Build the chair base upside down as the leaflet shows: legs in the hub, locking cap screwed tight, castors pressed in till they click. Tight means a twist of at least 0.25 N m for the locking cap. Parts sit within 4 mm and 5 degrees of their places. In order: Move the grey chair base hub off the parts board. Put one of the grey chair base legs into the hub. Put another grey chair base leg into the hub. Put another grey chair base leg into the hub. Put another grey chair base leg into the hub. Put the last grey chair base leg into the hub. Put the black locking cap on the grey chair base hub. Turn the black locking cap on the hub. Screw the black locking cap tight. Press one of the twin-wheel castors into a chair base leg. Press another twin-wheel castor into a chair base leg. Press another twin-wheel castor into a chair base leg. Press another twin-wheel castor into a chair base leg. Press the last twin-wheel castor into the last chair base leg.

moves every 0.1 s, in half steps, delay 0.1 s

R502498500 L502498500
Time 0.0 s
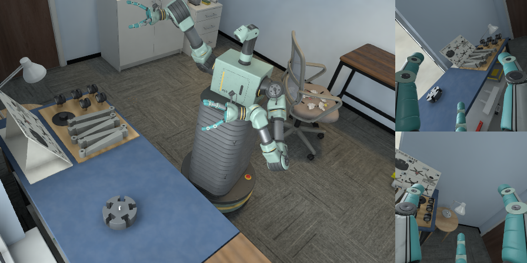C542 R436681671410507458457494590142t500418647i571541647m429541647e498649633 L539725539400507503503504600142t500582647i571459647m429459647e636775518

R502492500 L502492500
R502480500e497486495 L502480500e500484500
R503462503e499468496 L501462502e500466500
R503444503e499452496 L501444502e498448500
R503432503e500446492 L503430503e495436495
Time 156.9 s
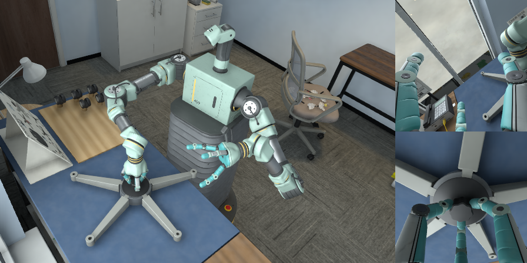C542 R468774467500600500595500469036t500475646i523513646m478513646e439711531 L528701436408507460461504592142t500582647i571459647m429459647e629747458

R501510504500626500500
R501512504500626498500
R501512504502626499500
R499512504502626500500
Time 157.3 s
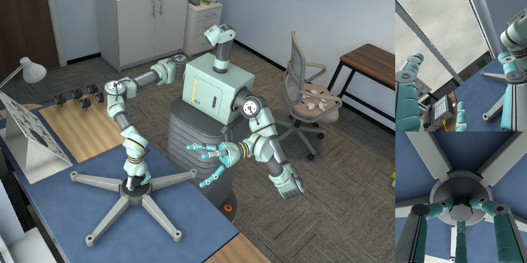C542 R468775467500600500555500417036t500475646i523513646m477513646e439705530 L528701436408507460461504592142t500582647i571459647m429459647e629747458

R500512502502626500500
R499512504500620500500
R499512504500588500500
R499512504500552500500
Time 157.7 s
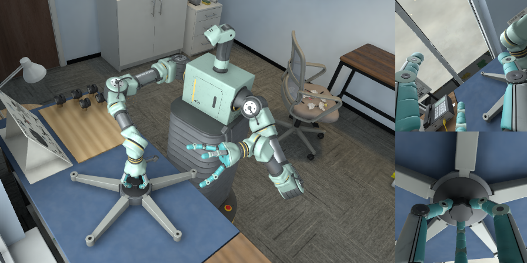C542 R468775467500600500493500400036t500475646i523513646m477513646e440700529 L528701436408507460461504592142t500582647i571459647m429459647e629747458

hold
hold
hold
hold
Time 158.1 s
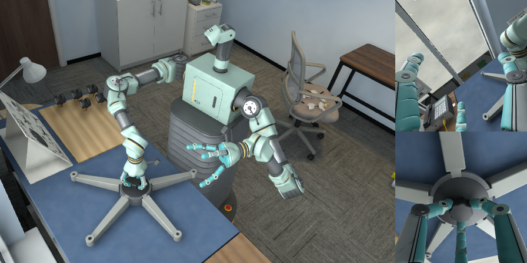C542 R468775467500600500478500402036t500475646i523513646m477513646e440698529 L528701436408507460461504592142t500582647i571459647m429459647e629747458

R499512504500502500500t500521491i477487489m521483488
R499512504500506500500t500522490i475486487m523482487
R499514504500514500500m524482486
R499516504500526500500
R499516504500540500500
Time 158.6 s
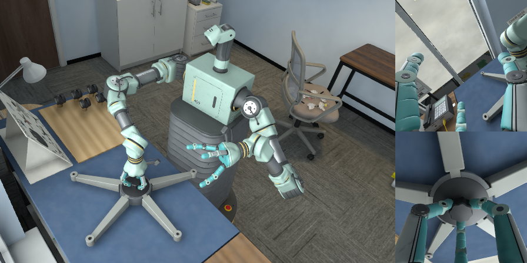C542 R468775467500600500475500403035t500475646i522513646m477512646e440698529 L528701436408507460461504592142t500582647i571459647m429459647e629747458

R499516504500548500500
R499514504500554500500i475486486m526486485
R499514504500556500500
R499516504500556500500
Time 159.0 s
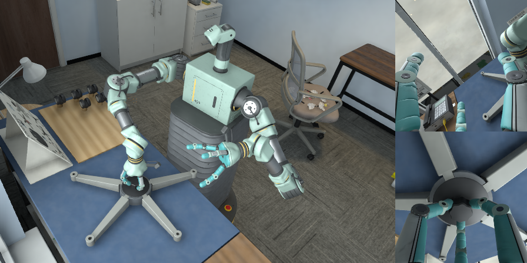C542 R468775467500600500454500411035t500475646i522513645m477513646e440696529 L528701436408507460461504592142t500582647i571459647m429459647e629747458

R499516504500556500500
R499516504502556500500m525484486
R499516504502556500500
R499514504502556500500
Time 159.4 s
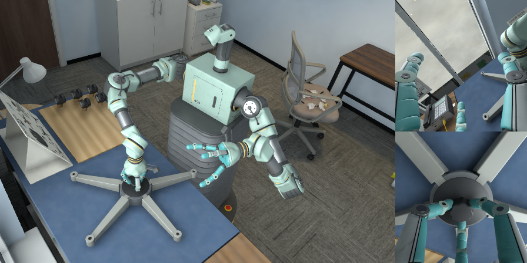C542 R468775467500600500430500428035t500475646i523513645m478514645e441694528 L528701436408507460461504592142t500582647i571459647m429459647e629747458

R499514504500556500500
R501516502500558500500
R501516502500558500500
R501514502500556500500
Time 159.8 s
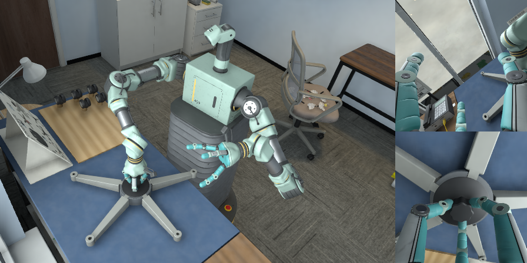C542 R468775467500600500413500451035t500475646i524511645m479515645e442692528 L528701436408507460461504592142t500582647i571459647m429459647e629747458

R500514502500546500500
R500514502500536500500
R500498500500492500500
hold
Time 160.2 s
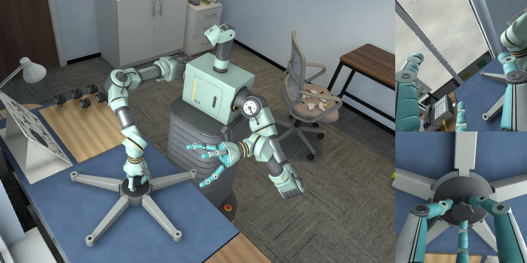C542 R468775467501600500403500475036t500475646i526510645m482517645e443690528 L528701436408507460461504592142t500582647i571459647m429459647e629747458

hold
R500500500
Rt500522490i473487486m523484486
R500502502t500525488i470485483m527482483
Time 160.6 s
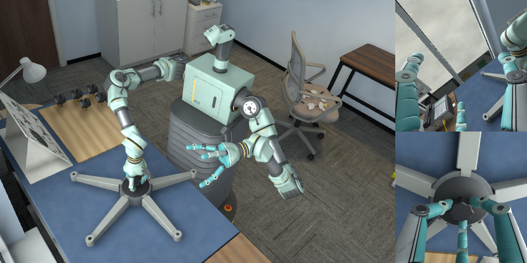C542 R468775467501600500405501467035t500475646i525511646m480515645e442690528 L528701436408508460461504592142t500582647i571459647m429459647e629747458

R500506500t500526487i469484482m528482482
R500510500
R500512500i469483482
R500514500500502500500
R500514500500510500500
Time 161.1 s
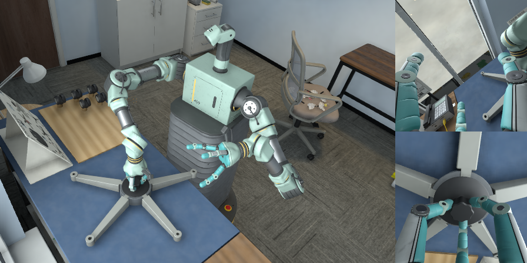C542 R468775467501600500405500467035t500475646i525511645m481516645e442690528 L528701436408507460461504592142t500582647i571459647m429459647e629747458

R500514500500518500500
R500514500500522500500i468485482m526480482
R500514500500522500500
R500514500502518500500
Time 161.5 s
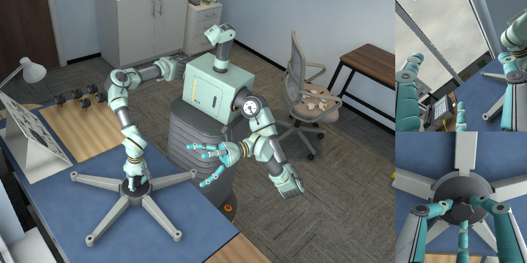C542 R468775467501600499404501474035t500476646i526510645m482517645e442690528 L528701436408507460461504592142t500582647i571459647m429459647e629747458

hold
hold
hold
hold
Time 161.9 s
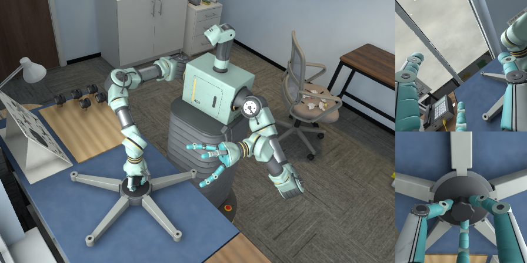C542 R468775468501600500402501480035t500476646i527508645m483518644e443689528 L528701436408507460461504592142t500582647i571459647m429459647e629748458

R499512498500496502500t500517493i477491490m517486491
R499510498500492502500t500504499i494498499m504496499
R500508500500488500500t500499500i501500500m499500500
R500502500500488500500t500498500i502501500m498501500
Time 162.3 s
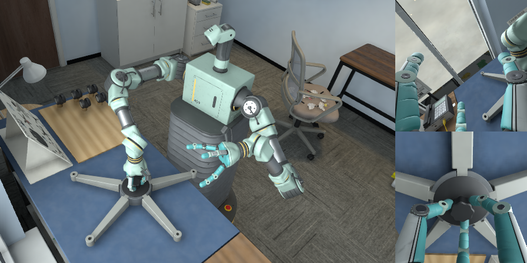C542 R468775467501600499403500477037t500474646i527509645m482518645e443689528 L528701436408507460461504592142t500582647i571459647m429459647e629748458

R500480500t500497500i503501500m498502500
R501450502t500494500i505503500m495502500
R501412502t500485500i510510501m485504501
R501388504t500486500i507509501m486502502
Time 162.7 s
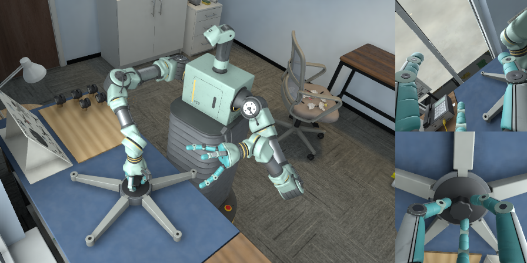C542 R468772467501600500404501473046t500469646i531511645m479520645e442689528 L528701435409508460461504592142t500582647i571459647m429459647e629747457

R501388504t500491500i504508501m488501501
R501404504t500498500m494499501
R499436504
R500464502
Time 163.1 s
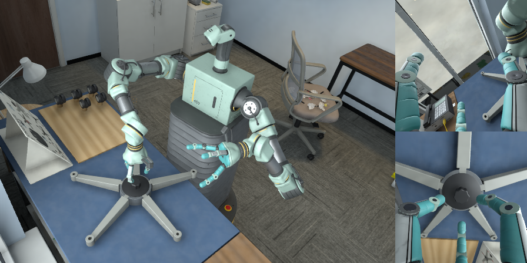C542 R468756467501600499404500473067t500458646i536520647m465521646e443678530 L528701436409507460461504592142t500582647i571459647m429459647e629747458

hold
hold
Ri500501500
hold
hold
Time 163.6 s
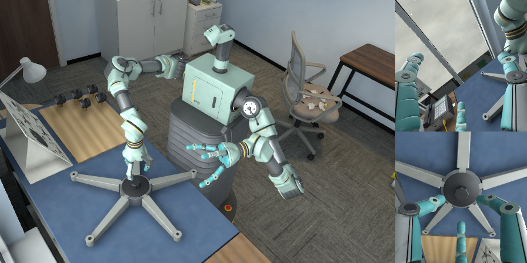C542 R468753467501600500404501473068t500458646i536521647m464521647e443675531 L528701436408508460461504592142t500582647i571459647m429459647e629747458

hold
hold
R501500502
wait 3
R486498523498504501500
R472498547495510503500
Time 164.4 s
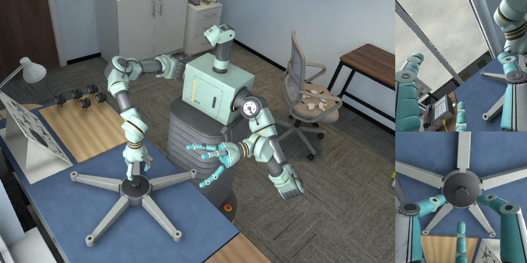C542 R469754467501600500404501473068t500458646i536521647m464521647e444676531 L528701436408508460461504592142t500582647i571459647m429459647e629747458

R448498580492518506500
R431498607489524510500
R418500629487530511500
R413500642485534511500
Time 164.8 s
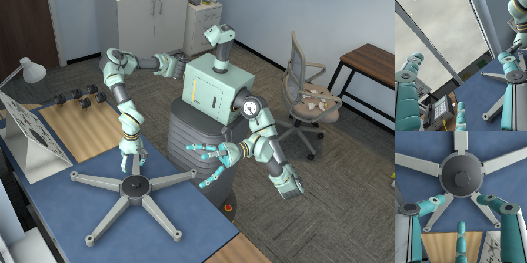C542 R461754478497600496402496482068t500458646i536521647m464521647e437672540 L528701436408508460461504592142t500582647i571459647m429459647e629747457

R409500649485536511500
R409500651485536511500
R407500650485536511500
R407502650485536513500
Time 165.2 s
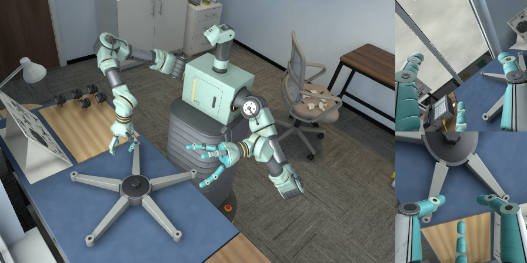C542 R446754500489599488401489502068t500458646i536521647m464521647e426668562 L528701436408507460461504592142t500582647i571459647m429459647e629747458

R407502650487536511500e458534675
R409502649491536512500e467552675
R407502649497536512500e475572673
R408502647502538511500e490576664
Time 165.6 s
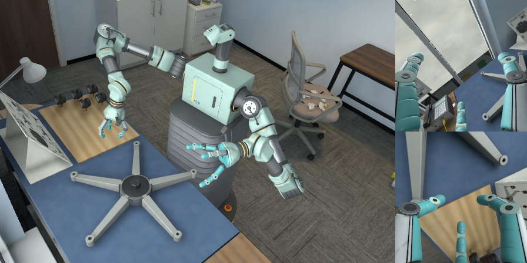C542 R431754523480597484404484522068t500458646i536521647m464521647e418671590 L528701436408507460461504592142t500582647i571459647m429459647e629747458

R406500646508538508500e501580652
R406500646513538507500
R406500646517540506500e520566624
R406500646519540505500e524564605
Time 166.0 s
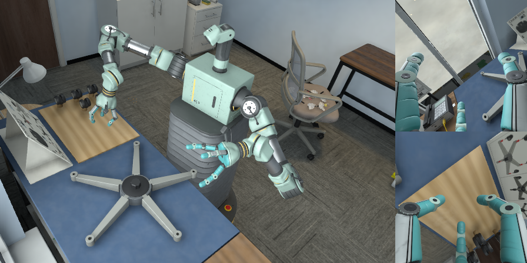C542 R416755546474596492411479540068t500458646i536521647m464521647e418683616 L528701436408508460461504592142t500582647i571459647m429459647e629747458

R404500646521540505500e528556591
R404500646524540504500e527556578
R404500646524538504500e529548569
R404500644524538504500
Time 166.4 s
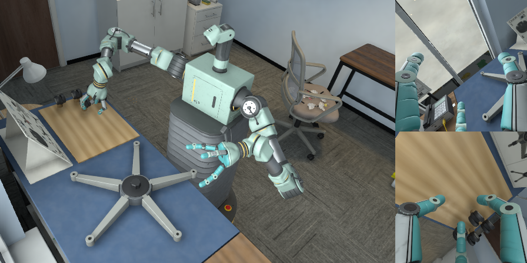C542 R400755568472596508422472555068t500458646i536521647m464521647e422693632 L527701436408508460461504592142t500582647i571459647m429459647e629748458

R407502638521538505500
R416506628519536505500
R438522598516526504500
R460534563512516503500
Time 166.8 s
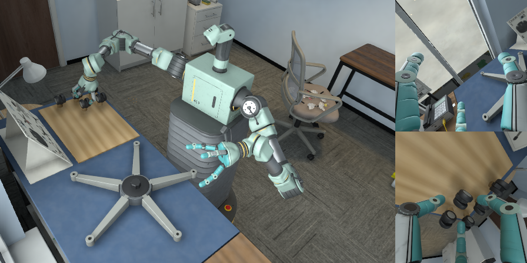C542 R386756590474594523434465567068t500458646i536521647m464521647e426699641 L527701436408508460461504592142t500582647i571459647m429459647e629748458

R482532533
hold
hold
hold
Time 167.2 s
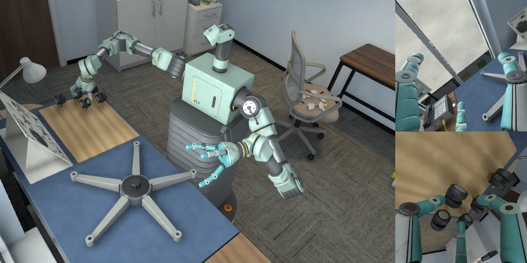C542 R383761596474592528438462568068t500458646i536521647m464521647e427701643 L527701436409508460461504592142t500582647i571459647m429459647e629747458

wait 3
R502496499
R505496497
hold
hold
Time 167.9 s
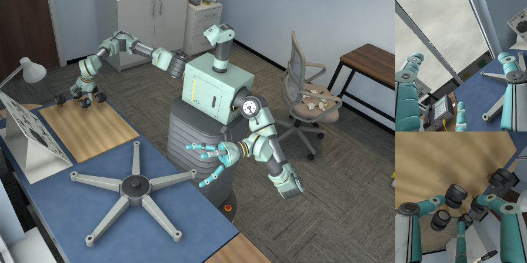C542 R383761595474592528438461568068t500458646i536521647m464521647e427701643 L527701436409508460461504592142t500582647i571459647m429459647e629747458

hold
hold
R504516501500502500500
R504536501
R505554503500504498500
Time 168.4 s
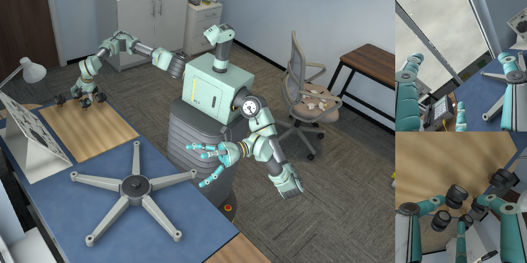C542 R383762595474592529438461568068t500458646i536521647m464521647e427701643 L527701436409508460461504592142t500582647i571459647m429459647e629747458

R505560503
R505556503
R504546501
R502528500
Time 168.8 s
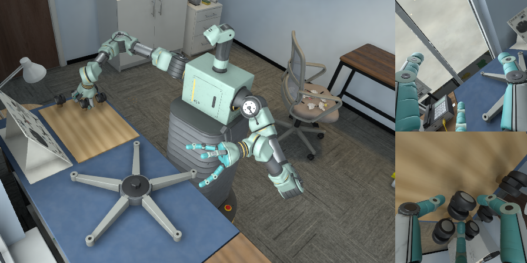C542 R383772596475592529439462569068t500458646i536521647m464521647e426702641 L527701436409508460461504592142t500582647i571459647m429459647e629747458

R502514500
hold
hold
hold
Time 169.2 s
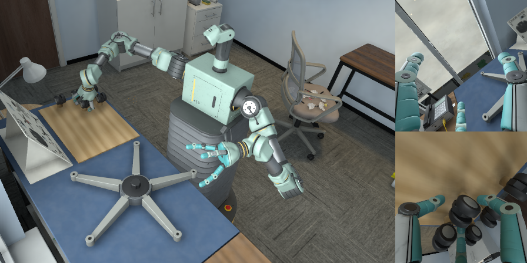C542 R383775596475592529439462569068t500458646i536521647m464521647e426702641 L527701436409508460461504592142t500582647i571459647m429459647e629747458

Rt500504500i497498500m504498500
Rt500505500i496497500m504497500
Rt500505500i496497500m504497500
Rt500505500i496497500m505497500
Rt500505500i496498500m505497500
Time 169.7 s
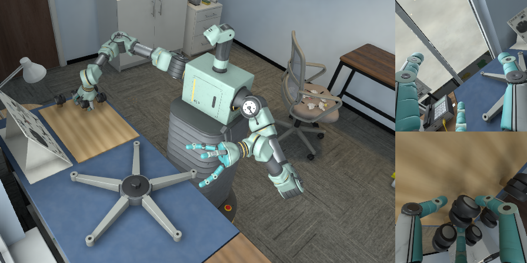C542 R383775596475592529439462569058t500463647i532519647m468518647e426702641 L527701436409508460461504592142t500582647i571459647m429459647e629747458

Rt500505500i495498500m505497500
Rt500505500i495498500m501500500
Rt500505500i499500500
Rt500505500i500500499
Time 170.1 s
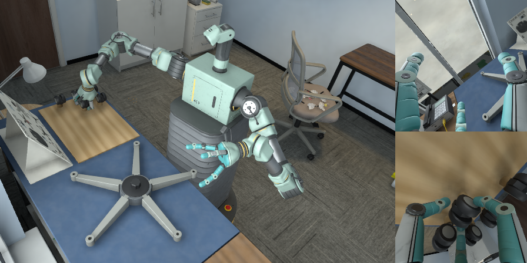C542 R383775596475592529439462569050t500469647i529517647m470517647e426702641 L527701436409508460461504592142t500582647i571459647m429459647e629747458

Rt500505500
Rt500505500
Rt500505500
Rt500505500i500501500
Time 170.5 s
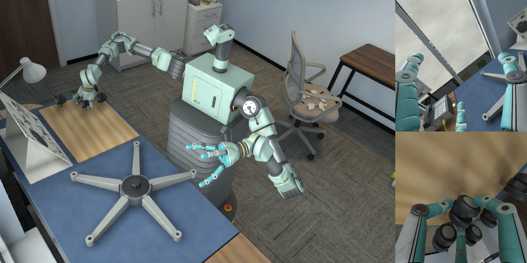C542 R383775596475592529439462569047t500475647i530517646m470517647e426702641 L527701436409508460461504592142t500582647i571459647m429459647e629747458

Rt500504498i494497498m508495497
Rt500514493i480488492m522487491
Rt500522488i468481484m533481483
Rt500525486i466481481m534481480
Rt500524487i466483482m533482481
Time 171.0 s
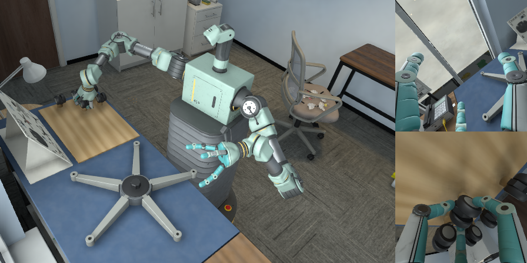C542 R383775596475592529439462569040t500479645i528515645m473515646e426702641 L527701436409508460461504592142t500582647i571459647m429459647e629747458

Rm533483481
hold
Rm534483481
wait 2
R504474501
R505452497
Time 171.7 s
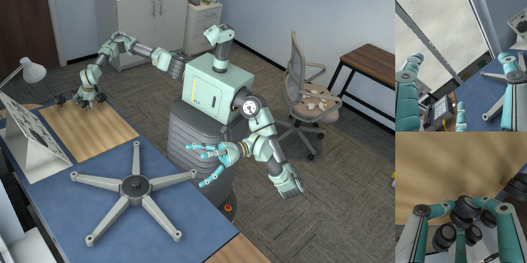C542 R383775596475592529439462569040t500479645i528515645m473515646e426702641 L527701436409508460461504592142t500582647i571459647m429459647e629747458

R508430475498496500500
R513422446498490500500
R519436402498484500500
R524456366499478498500
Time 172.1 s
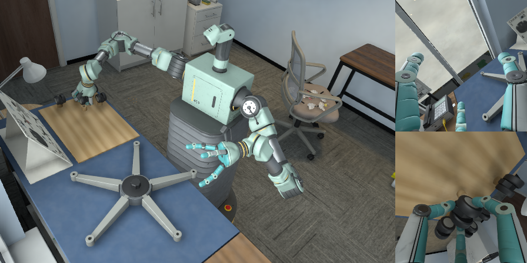C542 R384765591475593527437463568040t500479645i528515645m473515646e426701640 L527701436409508460461504592142t500582647i571459647m429459647e629747458

R529476342499474498500i466484482m534484481
R532484331499472498500
R535488327499472498500
R535490327499472498500
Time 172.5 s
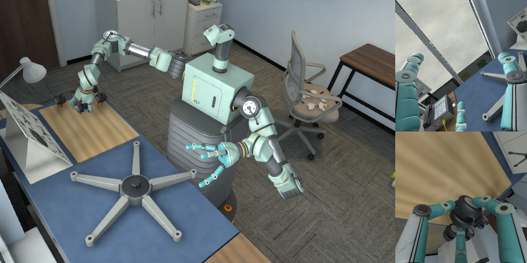C542 R388761567472593524428464559040t500480645i528515645m473515646e418694624 L527701436409508460461504592142t500582647i571459647m429459647e629747458

R537490328499470498500
R535490325497470497500
R535490327499470498500
R535490325498470500500
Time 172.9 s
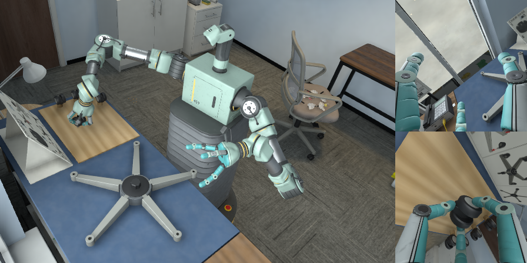C542 R393760540470594519419465547040t500480645i528515645m473515646e414689601 L527701436409508460461504592142t500582647i571459647m429459647e629747458

R535490327498470500500
R535490327498470500500t500522488i466484481m535485481
R535490327498470500500
R534490329498470500500
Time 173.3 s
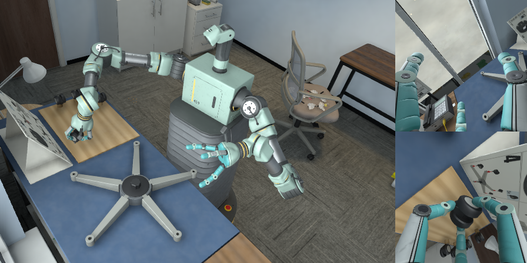C542 R398759513468594514412466534040t500480645i528515645m473515646e416687576 L528701436409508460460504592142t500582647i571459647m429459647e629747458

R533494335498472501500
R530502349498474501500
R522520388498482501500
R514536433498488501500
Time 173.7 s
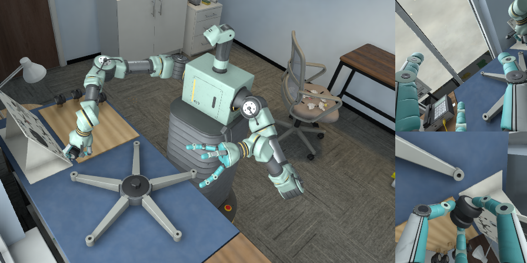C542 R402759487467594509408466521040t500480645i528515645m473515646e423690554 L528701436409508460460504592142t500582647i571459647m429459647e629747458

R507534471
Ri465485481
R500508500
hold
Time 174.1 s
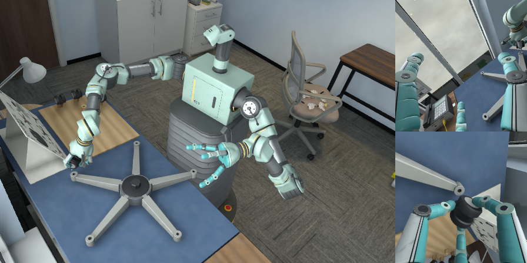C542 R404764481466594507408466518040t500480645i528515645m473516646e427694546 L528701436409508460461504592142t500582647i571459647m429459647e629747458

hold
hold
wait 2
R499496506t500521489i464485480
R498496508
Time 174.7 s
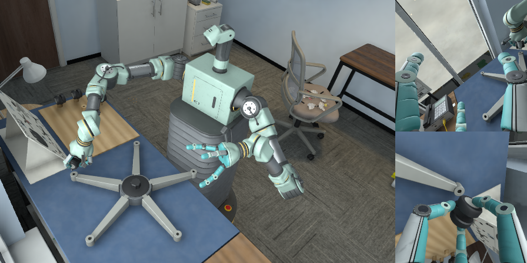C542 R404764481466594507408465518040t500480645i528515645m473515646e427695546 L528701436408508460461504592142t500582647i571459647m429459647e629747458

hold
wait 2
R500496502
hold
hold
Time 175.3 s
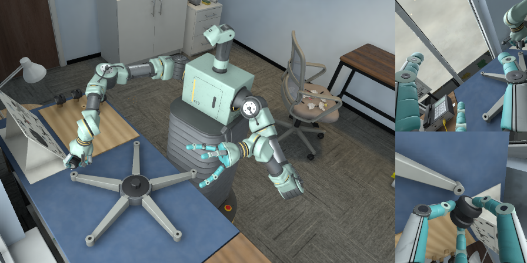C542 R403764481466594507408465518040t500480645i528516645m473515646e426695547 L528701436408508460461504592142t500582647i571459647m429459647e629747458

R501498502
R504502501t500520490m536485480
R507504497
R509506496
R510508494
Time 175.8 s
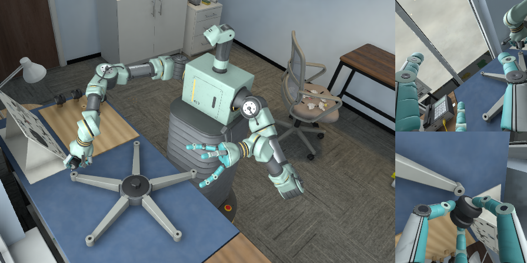C542 R404765481466594507408465518040t500480645i528515645m473516646e427695546 L528701436408508460461504592142t500582647i571459647m429459647e629747458

R509508496
R509508496
R509508496498502500500
R507510497
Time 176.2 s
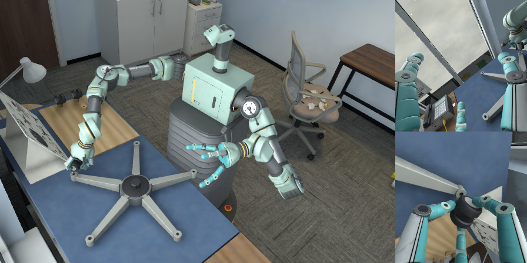C542 R405767480466594507408465518040t500480645i528515645m473516646e427696545 L528701436408508460461504592142t500582647i571459647m429459647e629747458

R506510499
R504512501
R501512502
R501512502
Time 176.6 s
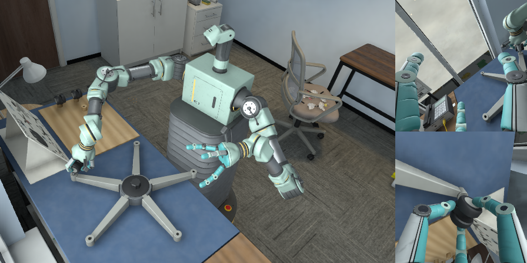C542 R406769479466594507408466519040t500480645i528515645m473516646e428697544 L528701436408508460461504592142t500582647i571459647m429459647e629747458

R501512504
R501512502t500519490i463485479
R501514504
R500514502
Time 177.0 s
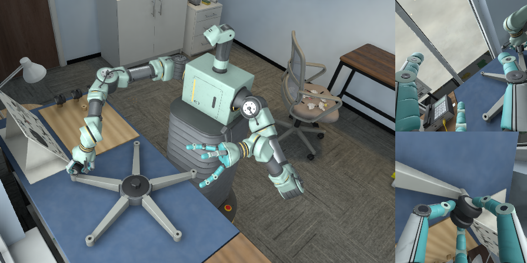C542 R406771479466594506408466519040t500480645i528515645m473515646e428699544 L528701436408508460461504592142t500582647i571459647m429459647e629747458

R500514502
R501512502
R501512502500500500500
R501512504
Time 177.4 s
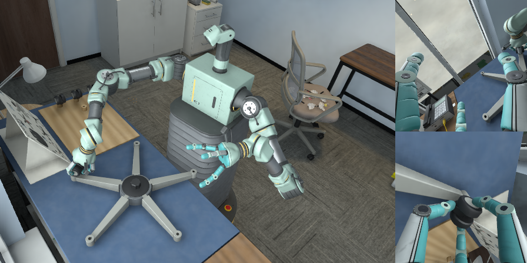C542 R406774479466594506408466519040t500480645i528516645m473515646e428700544 L528701436408508460461504592142t500582647i571459647m429459647e629747458

R499516504
R499520504t500519491i464486480m536486480
R499524504
R497528505
